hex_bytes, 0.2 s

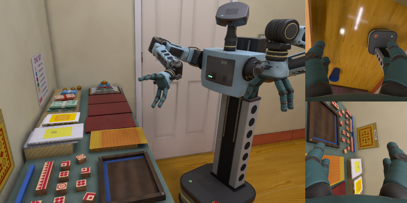R -5 274 871, -55 29 -79, -42 -91 -4, 112, tips 19 -66 131, 19 66 131, -19 66 131, -19 -66 131. L 384 237 678, 0 100 0, -53 0 85, 112, tips 19 66 131, 19 -66 131, -19 -66 131, -19 66 131. Base. Camera 472, 0 34 94, 100 -1 0

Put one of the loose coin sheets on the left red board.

60172570C8055407F8000800800800800800800800800800800800800800800800800800800000800800800800800800800800800800800800800800800
